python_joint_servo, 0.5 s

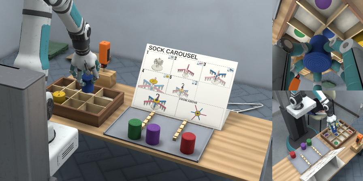R joints -8 12 120 -1 28 -63, 580 74 496, 33 4 -94, 28 95 14, 49, tips 0 -33 146, 31 -11 146, 19 26 146, -19 26 146, -31 -10 146. Torso joints 600. Camera -841 -644 1257, 84 29 -46, 35 -93 6
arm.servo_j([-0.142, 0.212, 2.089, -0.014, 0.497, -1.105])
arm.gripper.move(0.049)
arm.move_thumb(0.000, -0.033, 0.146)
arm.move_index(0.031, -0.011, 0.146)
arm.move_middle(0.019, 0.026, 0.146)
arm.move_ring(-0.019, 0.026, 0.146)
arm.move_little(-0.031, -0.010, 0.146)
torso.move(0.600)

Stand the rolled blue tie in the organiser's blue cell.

arm.servo_j([-0.198, 0.402, 1.882, -0.003, 0.684, -1.134])
arm.gripper.move(0.034)
arm.move_thumb(0.000, -0.025, 0.143)
arm.move_index(0.018, -0.006, 0.141)
arm.move_middle(0.011, 0.015, 0.141)
arm.move_ring(-0.012, 0.016, 0.142)
arm.move_little(-0.018, -0.006, 0.142)
